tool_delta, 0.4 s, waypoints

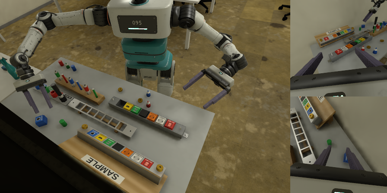R -584 661 507, 27 76 -59, -91 1 -40, 58. L 178 623 500, -82 32 -48, -50 1 86, 128. Base. Camera 771, -7 77 64, 100 9 0

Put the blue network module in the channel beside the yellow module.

R467559516495499505500 L500500500 B500500500
